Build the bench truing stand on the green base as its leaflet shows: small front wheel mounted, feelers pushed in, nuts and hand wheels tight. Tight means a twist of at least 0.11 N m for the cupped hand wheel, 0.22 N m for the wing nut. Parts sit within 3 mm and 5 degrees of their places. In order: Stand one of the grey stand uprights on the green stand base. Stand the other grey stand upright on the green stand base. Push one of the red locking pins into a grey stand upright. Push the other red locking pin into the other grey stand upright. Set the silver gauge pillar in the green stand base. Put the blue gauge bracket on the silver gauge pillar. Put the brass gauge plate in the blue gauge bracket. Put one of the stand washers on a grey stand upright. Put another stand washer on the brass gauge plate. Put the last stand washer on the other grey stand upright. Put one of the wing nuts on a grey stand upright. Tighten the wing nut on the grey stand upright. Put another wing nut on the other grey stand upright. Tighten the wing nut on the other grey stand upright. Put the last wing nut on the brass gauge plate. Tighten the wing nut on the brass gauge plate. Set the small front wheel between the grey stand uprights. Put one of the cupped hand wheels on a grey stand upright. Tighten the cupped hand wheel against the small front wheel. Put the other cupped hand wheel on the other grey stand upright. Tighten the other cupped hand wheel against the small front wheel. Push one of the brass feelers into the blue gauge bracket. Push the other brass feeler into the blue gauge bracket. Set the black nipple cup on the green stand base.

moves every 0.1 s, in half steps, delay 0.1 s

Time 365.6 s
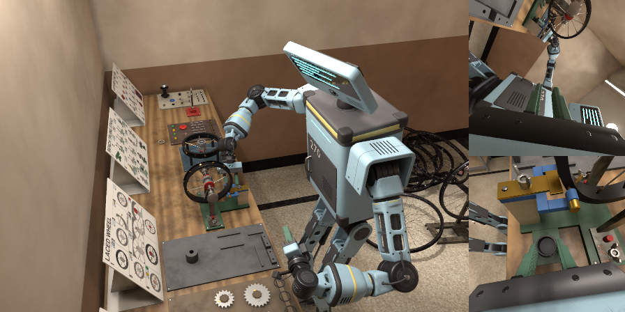C535 R488787582509577437404489473037e524711673 L537744479486495599460409490021e621753437

R501508509501498502500
R500508512
R500508512
R502508513
R503510515
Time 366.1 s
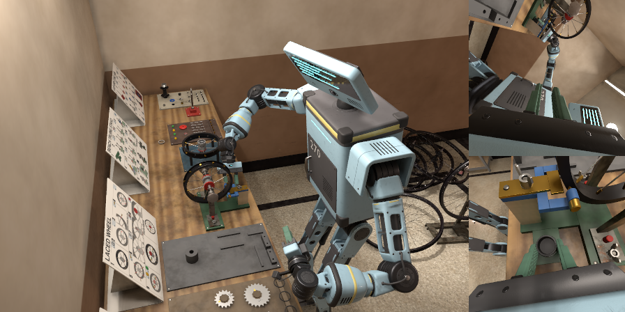C535 R488787582509577436405488472037e524711674 L537744479486495599460409490021e621753437

R504510517
R499500503500500500500
hold
hold
hold
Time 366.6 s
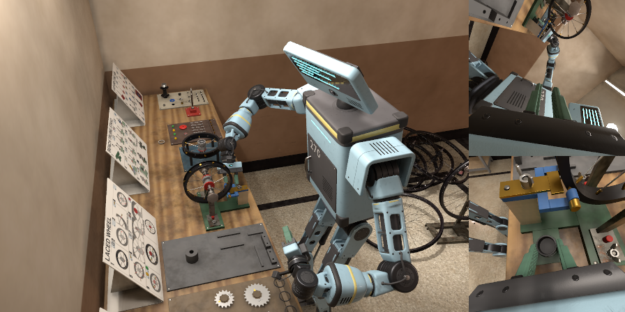C535 R488787582509576436405488472037e525711674 L537744479486495599459409490021e621753437

hold
R499502503502500499513
hold
hold
hold
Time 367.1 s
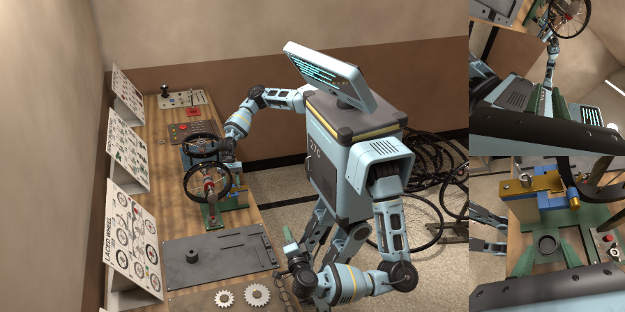C535 R488787582509576436405488472050e524711674 L537743479486495599460409490021e621753437

R501490504
R497470514
R495454525
R494444530
R496440534
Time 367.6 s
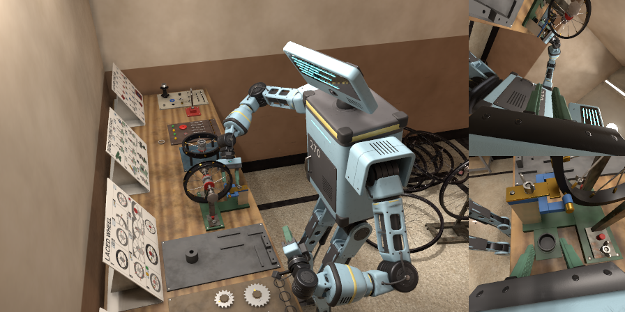C535 R488781585509577436405488472050e526709676 L537743479486495599460409490021e621753437

R504442538500500500500
R513444549
R525448560
R527454559
R523468547
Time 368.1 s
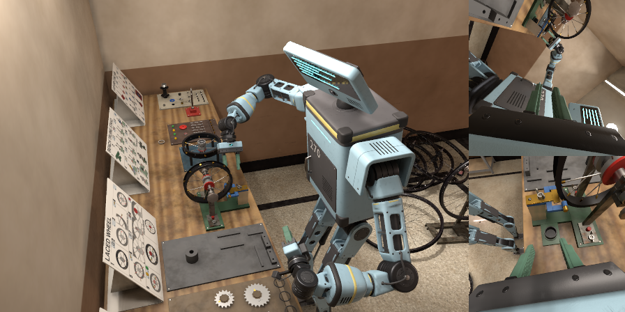C535 R490766597509577436405488472050e537701686 L537744479486495599460409490021e621753437

R514482529
R507490514500500500500
R503496505
hold
hold
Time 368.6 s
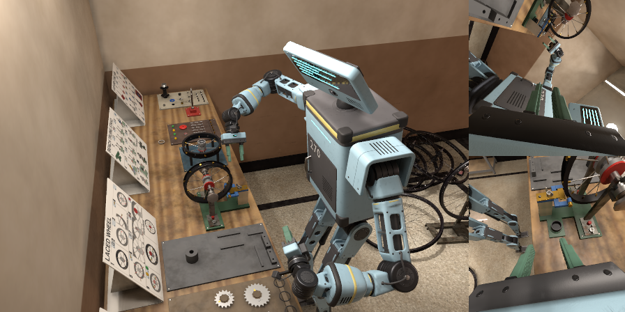C535 R493760605509577436405488472050e544699691 L537744479486495599460409490021e621753437

hold
hold
hold
hold
hold
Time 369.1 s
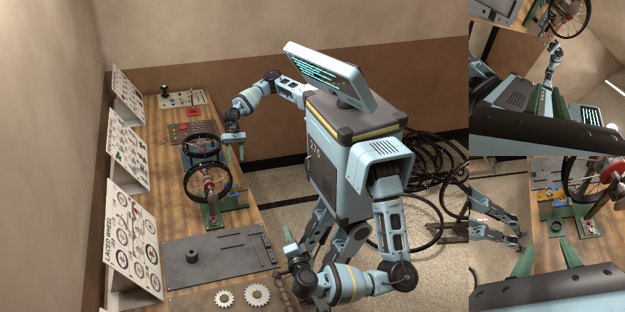C535 R493760605509577436405488472050e544699691 L537744479486495599460409490021e621753437

hold
hold
hold
hold
hold
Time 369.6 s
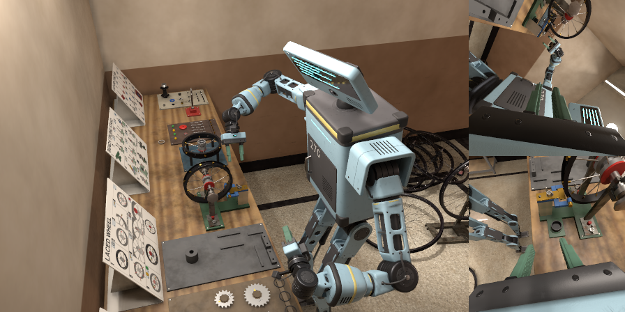C535 R493760605509577436405488472050e544699691 L537744479486495599460409490021e621753437

done
